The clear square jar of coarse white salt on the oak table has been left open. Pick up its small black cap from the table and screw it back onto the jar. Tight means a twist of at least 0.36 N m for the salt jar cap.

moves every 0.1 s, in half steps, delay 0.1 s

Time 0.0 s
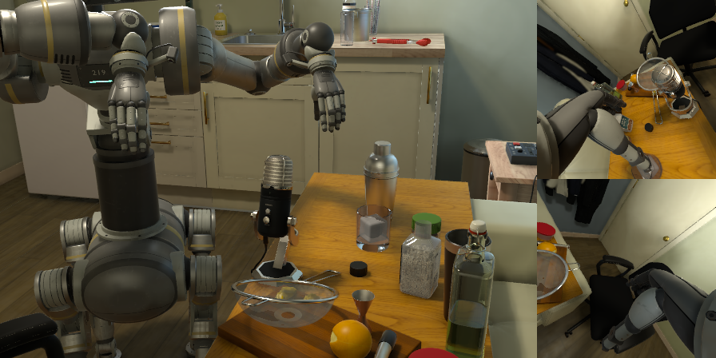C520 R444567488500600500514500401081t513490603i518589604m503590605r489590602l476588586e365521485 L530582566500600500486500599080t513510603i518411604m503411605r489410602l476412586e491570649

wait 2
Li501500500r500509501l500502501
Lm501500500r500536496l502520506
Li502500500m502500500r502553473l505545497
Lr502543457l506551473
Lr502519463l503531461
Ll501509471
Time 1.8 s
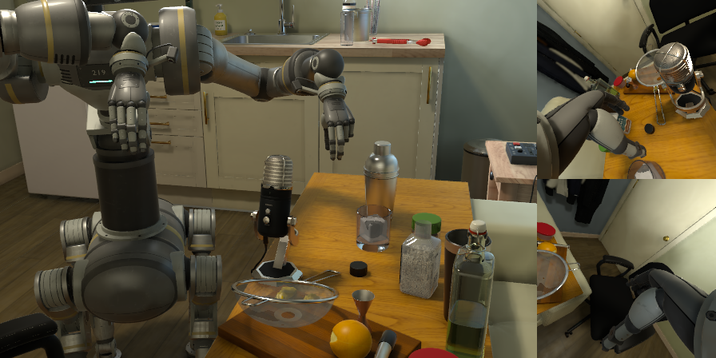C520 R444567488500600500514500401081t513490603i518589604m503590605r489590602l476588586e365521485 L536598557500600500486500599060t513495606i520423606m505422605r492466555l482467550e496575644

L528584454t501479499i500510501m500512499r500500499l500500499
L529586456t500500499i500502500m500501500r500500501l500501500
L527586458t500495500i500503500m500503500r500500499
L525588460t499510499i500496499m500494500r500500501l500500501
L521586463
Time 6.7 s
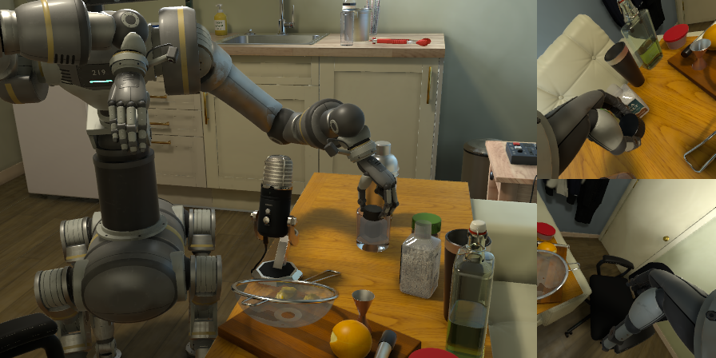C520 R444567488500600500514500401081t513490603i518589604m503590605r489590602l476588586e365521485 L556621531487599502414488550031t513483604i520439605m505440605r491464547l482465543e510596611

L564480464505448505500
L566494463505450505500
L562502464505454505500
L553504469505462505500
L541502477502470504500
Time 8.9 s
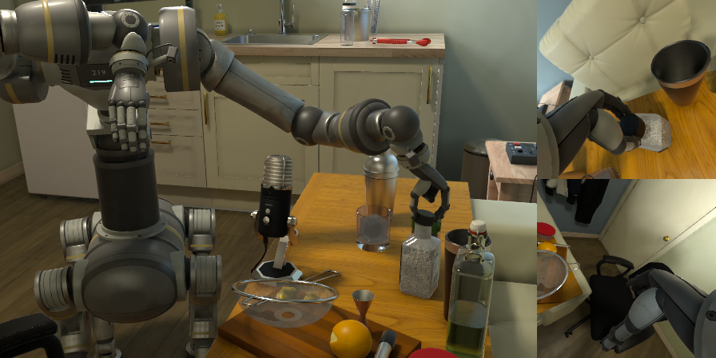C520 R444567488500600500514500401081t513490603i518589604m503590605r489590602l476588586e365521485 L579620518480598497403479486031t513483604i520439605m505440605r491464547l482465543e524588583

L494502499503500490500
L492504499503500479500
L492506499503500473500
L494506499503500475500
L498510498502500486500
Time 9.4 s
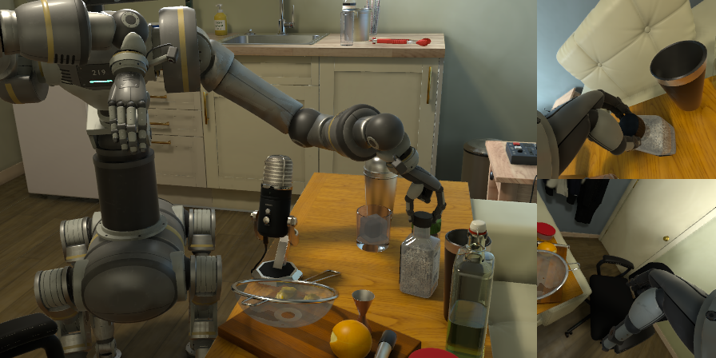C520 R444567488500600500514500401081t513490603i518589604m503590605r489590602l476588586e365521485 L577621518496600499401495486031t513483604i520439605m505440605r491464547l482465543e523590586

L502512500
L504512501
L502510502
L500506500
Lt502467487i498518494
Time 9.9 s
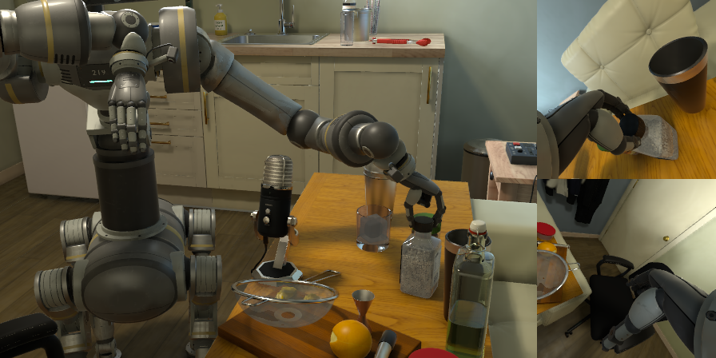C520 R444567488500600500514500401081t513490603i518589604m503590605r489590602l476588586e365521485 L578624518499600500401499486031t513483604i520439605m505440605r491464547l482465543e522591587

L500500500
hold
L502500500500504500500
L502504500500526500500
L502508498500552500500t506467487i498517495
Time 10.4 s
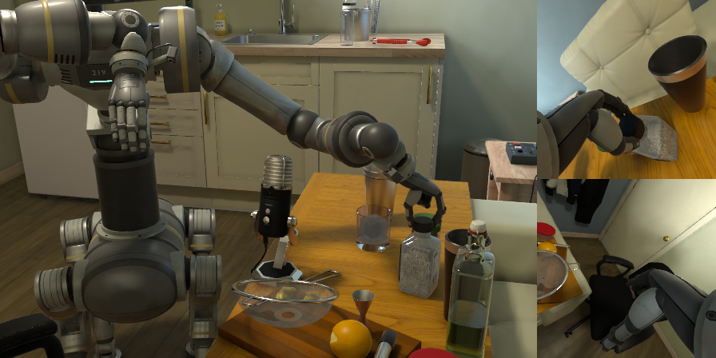C520 R444567488500600500514500401081t513490603i518589604m503590605r489590602l476588586e365521485 L578624518500600500401500490031t510483604i520440605m505440605r491464547l482465543e522591587

L500510498500572500500
L498510498500586500500
L500512498500592500500
L500512498500594500500
L498514500500592502500t507467488
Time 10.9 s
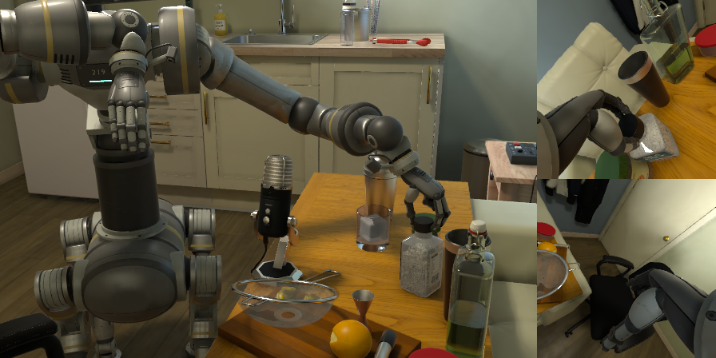C520 R444567488500600500514500401081t513490603i518589604m503590605r489590602l476588586e365521485 L578624517500600500415500552031t510483604i520440605m505440604r491464547l482465543e523586600

L498514500500592502500
L498514500500592502500
L498514500500592502500
L498514500500594500500
L498514498500594500500
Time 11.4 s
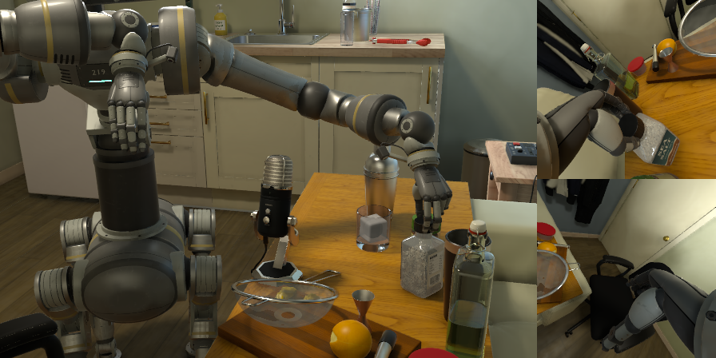C520 R444567489500600500514500401081t513490603i518589604m503590605r489590602l476588586e365521485 L578624517500600500494500600031t511483604i520440605m505440604r491464547l482465543e528577599

L496514499500584502500
L496514501500568502500
L496512502500546502500
L496512502500522502500
hold
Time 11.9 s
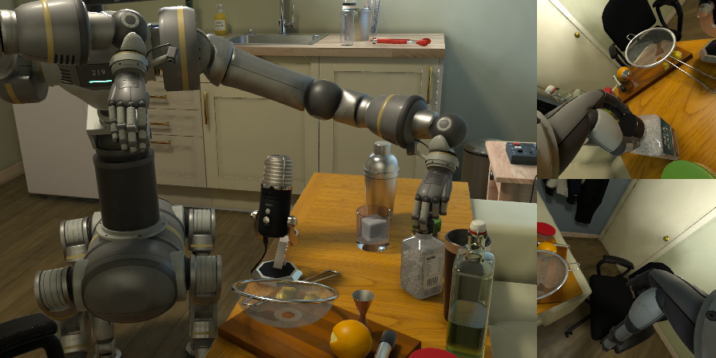C520 R444567488500600500514500401081t513490603i518589604m503590605r489590602l476588586e365521485 L578624516500600500552500586031t511483604i520440605m505440604r491464547l482465543e532573583

Lt507467488m500514495
hold
R502502498 L496504501500498502500
R506504499501498496500 L496490499500494502500
R510506499503498494500 L496472499500488500500
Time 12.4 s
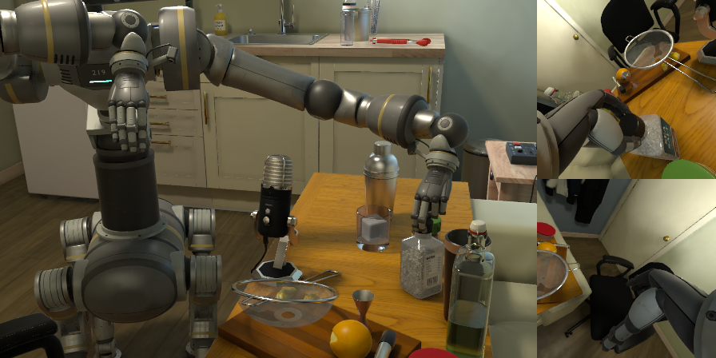C520 R444567488500600500514500401081t513490603i518589604m503590605r489590602l476588586e365521485 L578624516500600500552500586031t513483604i520440605m506440604r491464547l482465543e532573582

R512508498505496489500 L494450499500482500500
R516510498504494485500 L492430499500476500500
R522516497508492481500 L488416498500468500500
R528520494509492477500 L485410496500464500500t502467487i498519494
R531522494509492475500 L483406496500462500500
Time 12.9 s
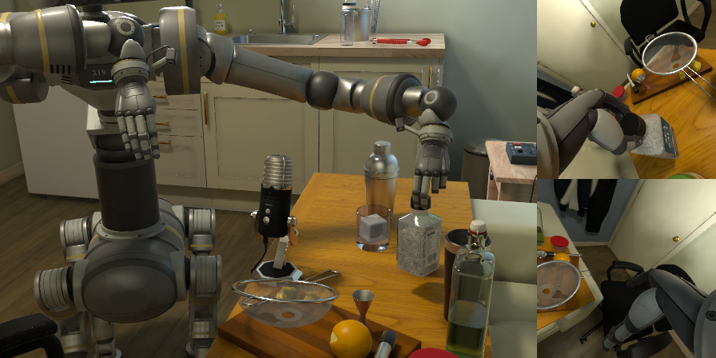C520 R450571488514599506520503402081t513490603i518589604m503590605r489590602l476588586e363526484 L576608516500600500531500595031t515483604i520439605m506441605r491464547l482465543e533569592

R533524494509490473500 L477406495500460500500
R534524496511490472500 L469408494500460502500
R531524494511490472500 L459414491500462502500
R533524494511490472500 L448424488500462500500
R534526496511490474500 L438434488500460500500t502467487
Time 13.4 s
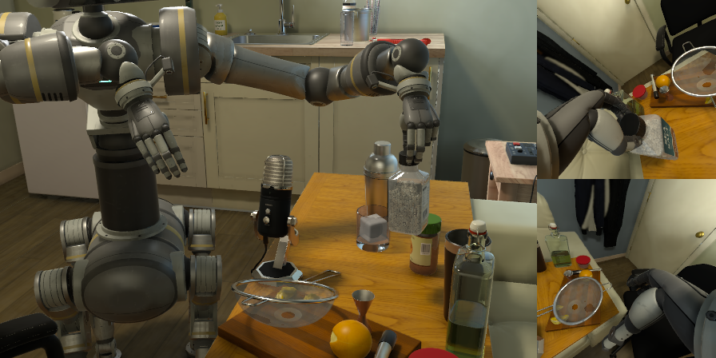C520 R460577486537591517530506405081t513490603i518589604m503590605r489590602l476588586e359539482 L567584514500600500495500600031t514483604i521439605m506440605r491464547l482465543e532568600

R534524498509490475500 L428446485500460502500
R534524500509490473500 L419458482500462502500
R534524502511492472500 L413470481500462500500
R535522504511492472500 L409482481500460500500
R535520506511490472500 L409488481498460502500
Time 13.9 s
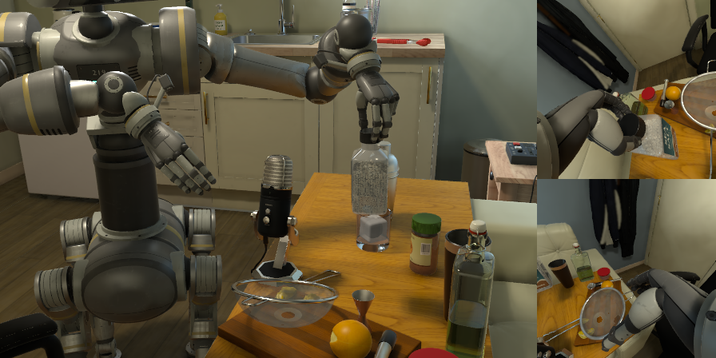C520 R469582486554579528539506408081t513490603i518589604m503590605r489590602l476588586e358553483 L548574510501600500462500593031t513483604i521439605m506440605r491464547l482465543e532567601

R535520508511490474500 L411490479498462502500
R534518510509490475500 L411490479500460502500
R532516510509492475500 L409490479500460502500
R528514511509492479500 L409488479500460500500
R526512511508492481500 L411490481500462502500
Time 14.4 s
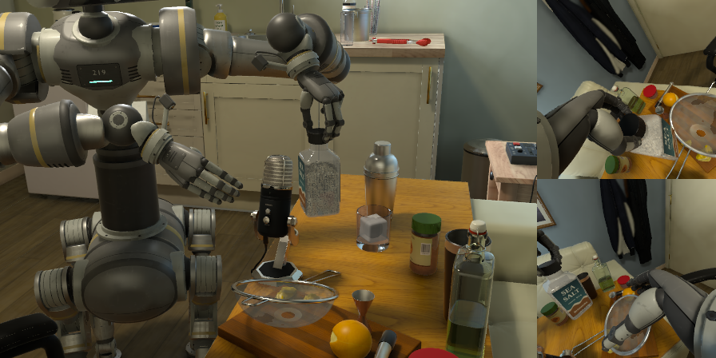C520 R480587489569559541549503413081t513490603i518589604m503590605r489590602l476588586e359567486 L521571505500600500428500570031t513483604i521439605m506440605r491464547l482465543e537553592

R522510511506494483500 L417490482500464502500
R515508510504496487500 L428492485500468500500
R513506508505498489500 L440492488498472500500e478410426
R511504507503498492500 L455492492498480502500e479444442
R507502505501498496500 L471494494500486502500
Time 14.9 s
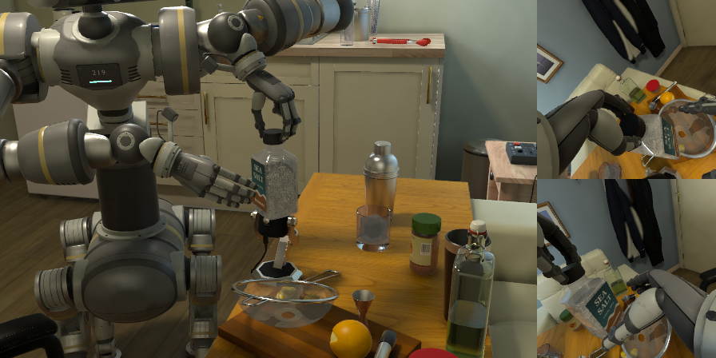C520 R485589492574548547553501416081t513490603i518589604m503590605r489590602l476588586e361575489 L502570501501600500412501547031t513483604i521439605m506440605r491464547l482465543e535521571

R502500504502498498500 L483494496500492500500
R502502502 L492496499
hold
hold
hold
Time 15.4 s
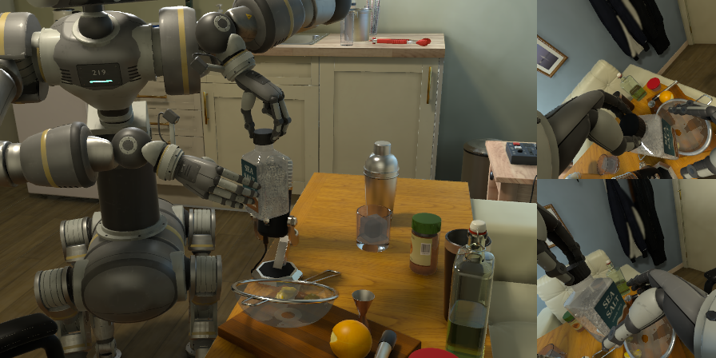C520 R486589492574546549555501416081t513490603i518589604m503590605r489590602l476588586e362575490 L498570500500600500409500541031t513483604i521439605m506440605r491464547l482465543e533516565

R507498505500502500500 L500496500
R516498512500504500500
R527498521500504500500
R534496526500504498500
R529498521500506500500
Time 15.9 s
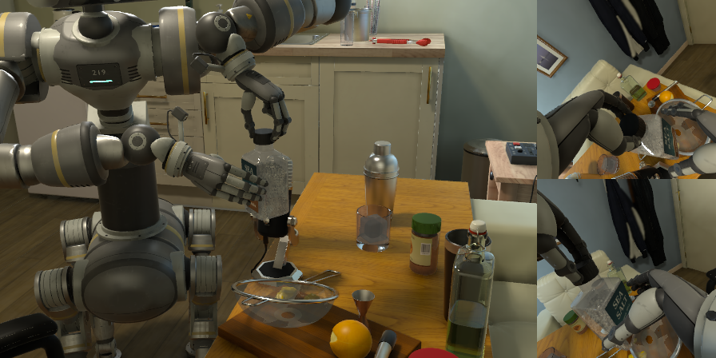C520 R491589495576545547553500415081t513490603i518589604m503590605r489590602l476588586e366578491 L498569500500600500409500541031t513483604i521439605m506440605r491464547l482465543e533516565

R520498514
R509498507
hold
hold
R502500504t500503501i500497501m500497500r500497500l500498501
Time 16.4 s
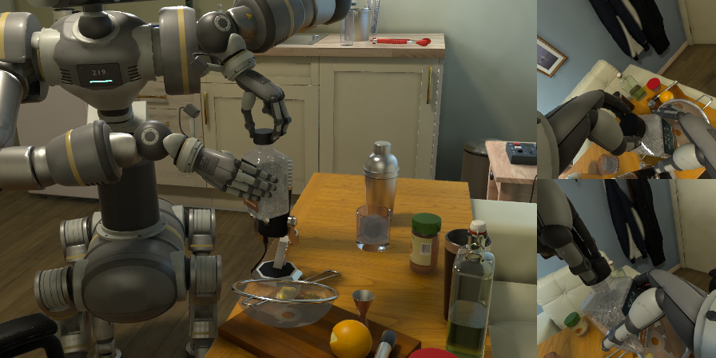C520 R495588498577546545551500414081t513490603i518589604m503590605r489590602l476588586e371581493 L498569500500600500409500541031t513483604i521439605m506440605r491464547l482465543e533516565

R505500505t500505501i500495501m500495500r500495500l500497502
R504500503m500495500r500495500
R502500502t500505500i500500501m500495500r500495500 Lt502467488m499514495
Rt500505500i500502500m500495500r500495500l500497502
Rt500505500m500495500r500495500l500496502
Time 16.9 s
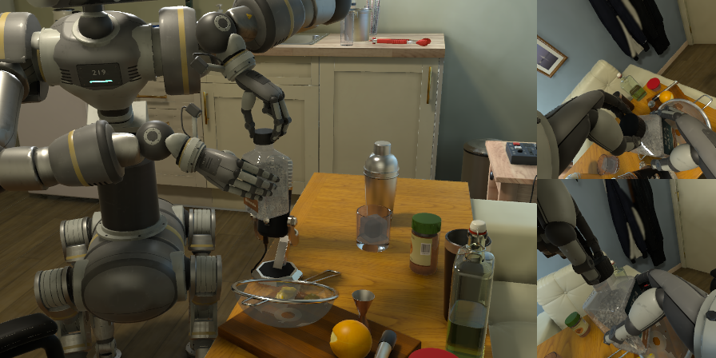C520 R495588499577546545551500414075t513496604i518585605m503583605r490583602l476585588e372581494 L498569500500600500409500541031t512483604i521439605m506440605r491464547l482465543e533516565

R500500500t500506500m500495500r500495500
Rt500506500m500495500r500495500l501497501
Rt499500500i500501500m500495500r500495500l501497501
Rt500510501i500496501m500498500r499500500
Rt501531497i499485503m500494499r500499500
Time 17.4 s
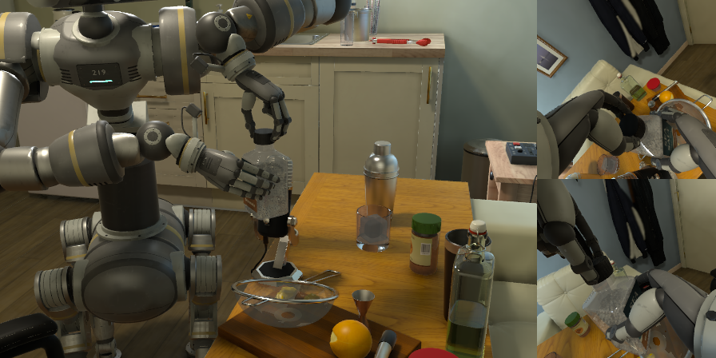C520 R496588499577546545551500414070t513499604i518587605m503577605r489576602l477579590e372581494 L498570500500600500409500541031t511483604i521440605m506440605r491464547l482465543e533516565

Rt503549489i499476503m500489499
Rt504553484i500475502m500486498r501496500 L500496500500504500500t507462484i497521493m499518493
R500500502i500477502r500498500 L500496500500524500500t508457479i496524491m499521491
Ri500478502r500499500 L500496498498548500500t508456478
Rr500501500 L502496498498570502500i498525491
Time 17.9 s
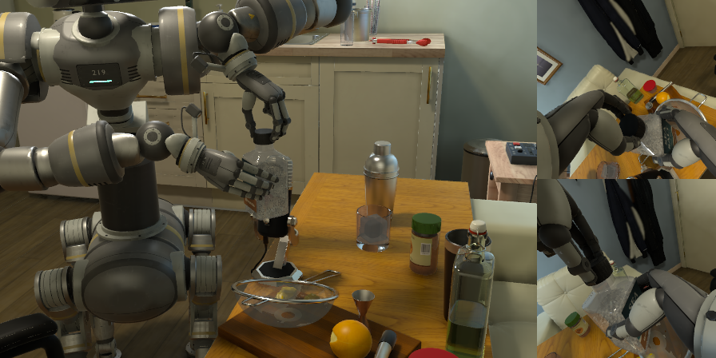C520 R496588498577545545551501414064t513502605i517581607m503576605r490576602l477579590e372581494 L498570500500600500415500553030t512483604i518440605m505440605r491464547l482465543e534518567

Rr500499500 L500496498500584500500
L500496498500590500500
Ri500479501r500497500 L499496496500590500500
L499496496500590500500t508455477
Rt503552484m500487499r500499500 L498496498498590498500
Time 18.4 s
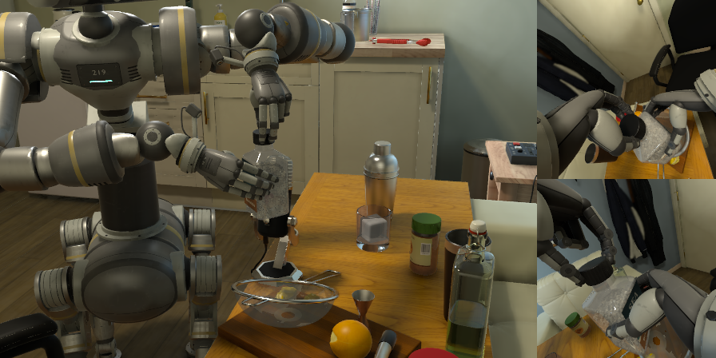C520 R496588498577545545551501414064t513502605i517581607m503576605r489576602l477579590e372581494 L498570499499600501478499598030t510484604i523441605m506441605r491464547l482465543e538540585

L498496498498592500500
L498496496500592500500t510455476
L496496497500590500500
L496494499500590500500
L496494499498592500500i493524490
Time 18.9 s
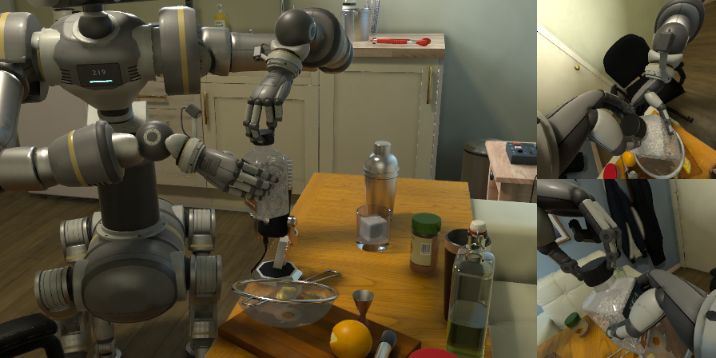C520 R495588498577545545550501414064t513502605i517581607m503576605r489576602l477579590e372581494 L498570499500600500559499580030t513484604i524441605m507441605r491464547l482465543e538546588

L494494499498592500500
L494494501500590500500e499424444
L494494501502592500500
R502500502498500500500 L494496501502592502500t498456477i502524491m500517492
Ri500480502 L494494501502590502500e482444424
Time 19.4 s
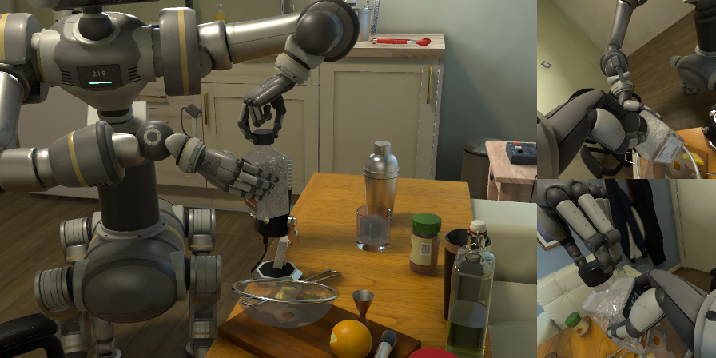C520 R496588498577545545551501414064t513502605i517581607m503576605r489576602l477579590e372582493 L497570498501600499600499508028t523483604i514440605m504443605r491464547l482465543e537528575

L492494503502582500500t494456478i502525491m500516492
L494496503502572500500
L494496503502566500500t493456478i501526490
L494494503502566500500
L496494502502566500500
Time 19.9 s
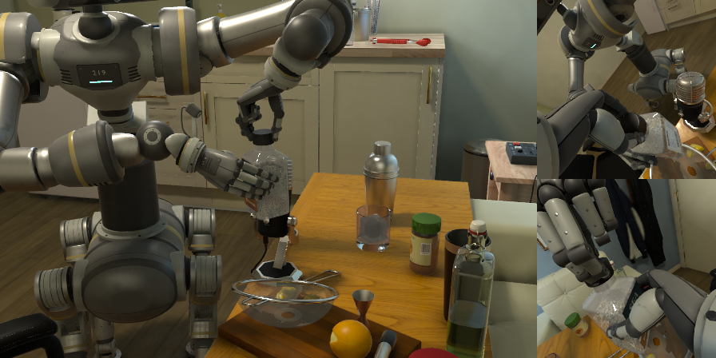C520 R495588498577545545550500414064t513502605i517581607m503576605r489576602l477579590e372582494 L497570499500600499581500442029t519482604i516439605m504443605r491464547l482465543e532518559

L496494502502562500500t495457478m501518492
L497494504502540500500t492457478
L497494504t488458478i502528490
hold
hold
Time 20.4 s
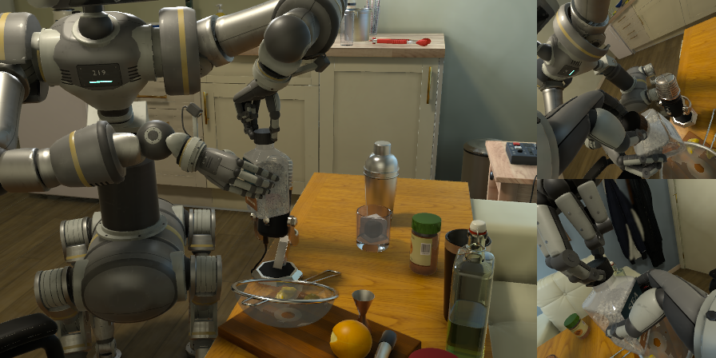C520 R496588499578545544549500413064t514502605i517581607m503576605r489576602l477579590e372582494 L497570499499600499557499418027t525481604i516438605m503444605r491464547l482465543e529515552

Rt501541492i500486502m500490499 L496496502502488500500t486459479i501527490m502514492
Rt500515500i500495501m500496500r500499500 L496496502502472500500t484462482i500524491m502513493
Rt500499500i500501500m500501500r500501500 L498494502504466498500t484464484i499522493m501511494
Rl500501500 L498496502504466499500t484465485i497519494m500510495
Rt499501500i500501500m500501500r500502500l500502500 L496496501502466500500t486466486
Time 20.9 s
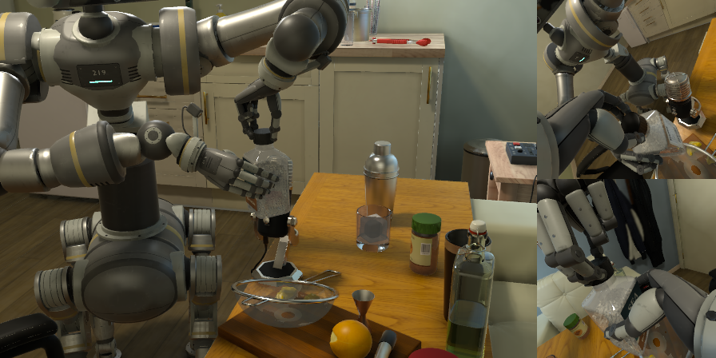C520 R496588499578545544549500413068t515499604i517582606m503577605r489577602l477579590e372583494 L496569499500600499574500433030t517483604i521439605m505441605r491464547l482465543e530516555

R500500500t499502500i500501500m500501500r500502500 L498496502502466500500t491468487i497517495m500514494
Rt499500500m500502500r500504500l500503499 L498496502502480500500t495470489
Rt498495500i501502499m500507500r500508500l500506497 L502496502500494500500t502472491i497515496
R494500497t498490498i501504499m501511500r500510500l499509495 L512498500500494500500t506473491
R489500493t498491497i501505498r500507500 L527498505500488500500t509472492i498513496
